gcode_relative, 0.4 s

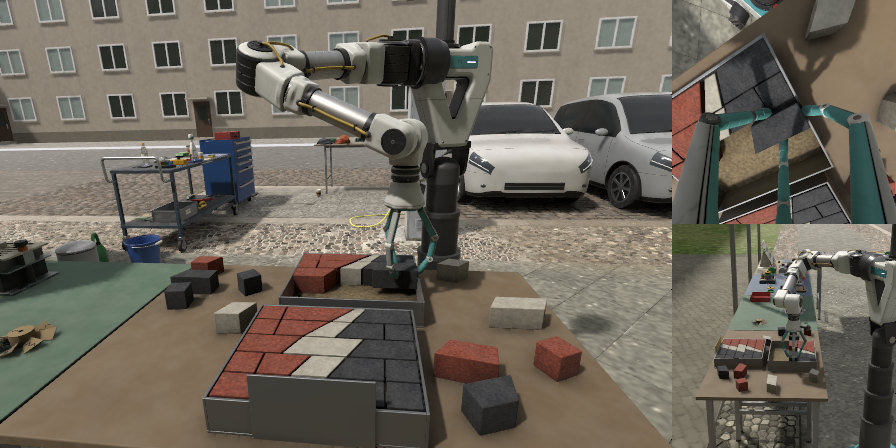R 329 -304 68, 0 0 -100, 99 13 0, 52, tips 0 -28 198, 31 19 199, -29 16 199. Base. Camera 1026 -657 404, -92 26 -28, 28 96 -2

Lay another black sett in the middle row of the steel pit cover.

G91 G1 X0.2 Y-0.5 Z3.8 A0.0 B0.0 C0.0 S59.2
M100 (thumb) 0.0 -14.6 2.5
M100 (index) 12.1 7.8 1.9
M100 (middle) -13.9 9.5 3.2
